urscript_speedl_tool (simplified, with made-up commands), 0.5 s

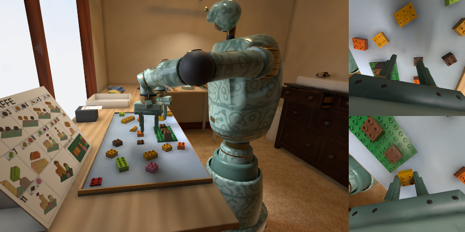R -63 316 992, 4 100 -7, -97 6 22, 30. L -98 290 726, 1 100 1, -100 1 9, 48. Base. Camera 377, 1 30 96, 100 -3 0

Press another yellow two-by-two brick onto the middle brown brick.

right: speedl(in_tool([0.080, -0.022, -0.013, 0.13, 0.03, -0.67]), a=5)
right: rq_move(207)
left: speedl(in_tool([0.133, 0.164, 0.028, -0.01, 0.00, 0.52]), a=5)
left: rq_move(143)
set_base([0.000, 0.000, 0.000])
